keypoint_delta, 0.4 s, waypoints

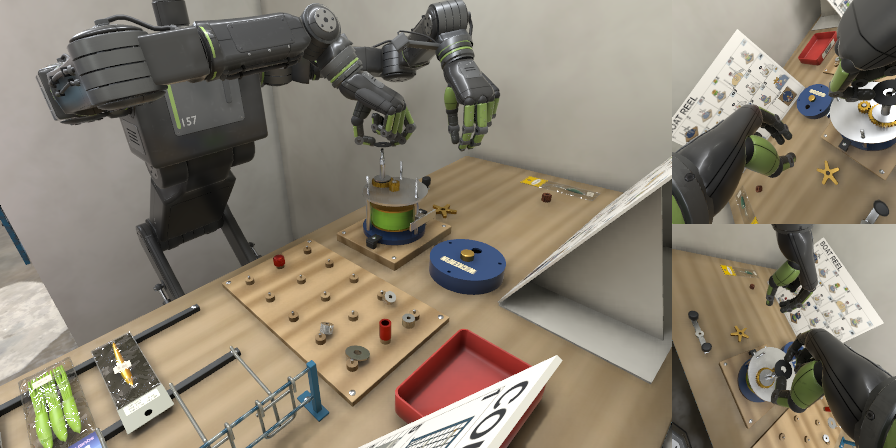R 70 232 678, 0 100 0, 97 0 -24, 14, tips 17 26 106, 18 67 108, 6 44 65, -10 42 57, -22 41 52. L 219 236 708, 1 100 1, -29 -1 96, 20, tips 15 -29 124, 24 -64 125, 6 -64 125, -10 -40 66, -21 -39 60. Base. Camera 408, -3 49 87, 100 7 0

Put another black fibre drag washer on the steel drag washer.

R499519498504500498495500501t500502499i501496498m500500500r500500500l501499501 L500500500499500504501500495t499500500i500500500m500500500r500500499l500500500 B500500500
